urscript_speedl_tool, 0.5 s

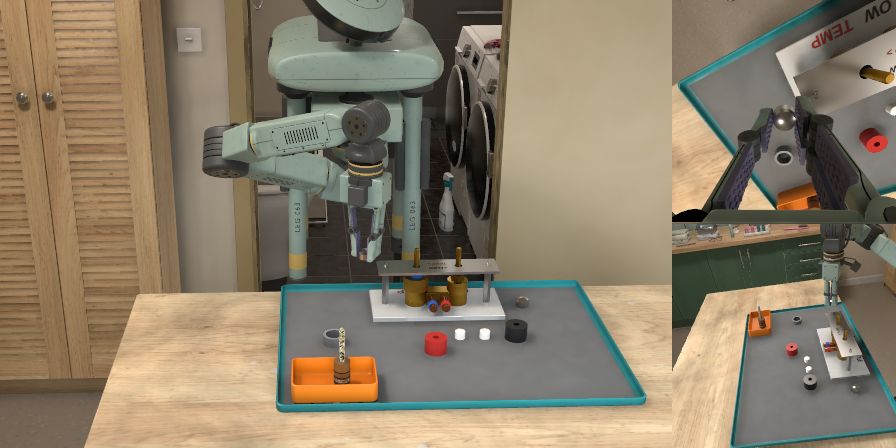R 52 746 1685, 0 100 0, 91 0 -40, 23. Base. Camera 879, 0 38 92, 100 0 0

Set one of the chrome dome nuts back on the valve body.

speedl(in_tool([0.026, 0.068, 0.000, 0.00, 0.00, -1.53]), a=5)
rq_move(255)
set_base([0.000, 0.000, 0.000])
